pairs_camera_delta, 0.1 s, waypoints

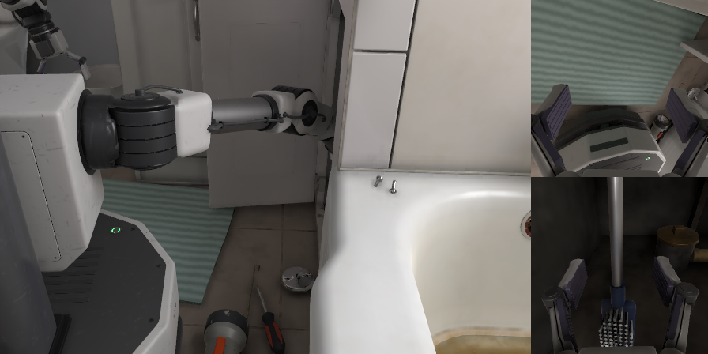R 438 -30 1358, 99 7 14, 8 54 -84, 70. L -515 -242 1357, 28 84 46, 96 -28 -7, 96. Camera 896, 1 -84 -54

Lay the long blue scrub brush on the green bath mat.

R: position x=+21 y=-2 z=+3 rotation rx=+0.9 ry=-1.7 rz=+1.7 grip=-23 | L: position x=+0 y=-1 z=+0 rotation rx=-0.3 ry=+0.2 rz=+0.5
